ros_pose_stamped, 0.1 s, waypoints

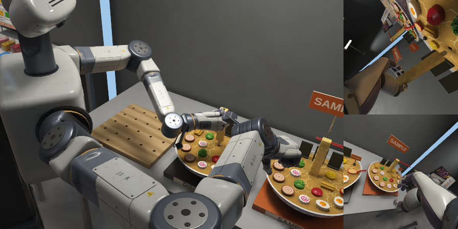R 580 -329 311, 21 2 -98, 97 9 21, 35, tips 15 22 125, 24 71 125, 7 71 125, -10 40 66, -22 39 60. L 642 24 247, 85 53 0, -53 85 0, 24, tips 15 -27 124, 24 -66 126, 7 -66 125, -10 -43 56, -22 -41 51. Base. Camera 44 -757 888, 36 74 -56, 91 -42 3
right_pose: {position: {x: 0.5802, y: -0.3285, z: 0.3109}, orientation: {x: 0.670, y: 0.735, z: 0.079, w: 0.072}}
right_gripper: {position: 0.0348}
right_thumb: {thumb_x: 0.0150, thumb_y: 0.0215, thumb_z: 0.1245}
right_index: {index_x: 0.0243, index_y: 0.0715, index_z: 0.1253}
right_middle: {middle_x: 0.0069, middle_y: 0.0711, middle_z: 0.1248}
right_ring: {ring_x: -0.0101, ring_y: 0.0403, ring_z: 0.0658}
right_little: {little_x: -0.0215, little_y: 0.0394, little_z: 0.0596}
left_pose: {position: {x: 0.6418, y: 0.0241, z: 0.2474}, orientation: {x: -0.195, y: 0.681, z: 0.197, w: 0.678}}
left_gripper: {position: 0.0243}
left_thumb: {thumb_x: 0.0154, thumb_y: -0.0266, thumb_z: 0.1244}
left_index: {index_x: 0.0238, index_y: -0.0660, index_z: 0.1256}
left_middle: {middle_x: 0.0067, middle_y: -0.0660, middle_z: 0.1252}
left_ring: {ring_x: -0.0100, ring_y: -0.0433, ring_z: 0.0556}
left_little: {little_x: -0.0218, little_y: -0.0414, little_z: 0.0508}
base: {forward: 0.0000, left: 0.0000, turn_left: 0.000}

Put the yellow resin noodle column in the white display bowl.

right_pose: {position: {x: 0.5807, y: -0.3286, z: 0.3106}, orientation: {x: 0.670, y: 0.735, z: 0.079, w: 0.072}}
right_gripper: {position: 0.0349}
right_thumb: {thumb_x: 0.0151, thumb_y: 0.0213, thumb_z: 0.1246}
right_index: {index_x: 0.0243, index_y: 0.0709, index_z: 0.1253}
right_middle: {middle_x: 0.0069, middle_y: 0.0706, middle_z: 0.1249}
right_ring: {ring_x: -0.0101, ring_y: 0.0402, ring_z: 0.0655}
right_little: {little_x: -0.0211, little_y: 0.0395, little_z: 0.0591}
left_pose: {position: {x: 0.6395, y: 0.0215, z: 0.2422}, orientation: {x: -0.203, y: 0.682, z: 0.196, w: 0.675}}
left_gripper: {position: 0.0097}
left_thumb: {thumb_x: 0.0182, thumb_y: -0.0505, thumb_z: 0.1165}
left_index: {index_x: 0.0220, index_y: -0.0531, index_z: 0.1216}
left_middle: {middle_x: 0.0056, middle_y: -0.0552, middle_z: 0.1204}
left_ring: {ring_x: -0.0101, ring_y: -0.0436, ring_z: 0.0554}
left_little: {little_x: -0.0214, little_y: -0.0414, little_z: 0.0508}
base: {forward: 0.0000, left: 0.0000, turn_left: 0.001}
